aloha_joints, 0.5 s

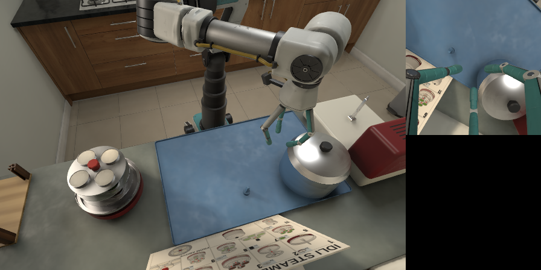R joints 112 23 -105 61 -71 93 125, 651 -93 239, 0 0 -100, -1 100 0, 46, tips 0 -30 199, 25 15 199, -25 15 199. Torso joints 343. Base. Camera 922 -424 734, -58 21 -79, 36 93 -1
[1.955, 0.406, -1.831, 1.068, -1.247, 1.620, 2.189, 0.26, 0.000, -0.030, 0.199, 0.025, 0.015, 0.199, -0.025, 0.015, 0.199, 0.343, 0.000, 0.000, 0.000]

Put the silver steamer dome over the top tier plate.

[1.874, 0.039, -1.806, 0.647, -1.240, 1.638, 1.866, 0.26, 0.000, -0.029, 0.199, 0.025, 0.015, 0.199, -0.025, 0.015, 0.199, 0.343, 0.000, 0.000, 0.000]
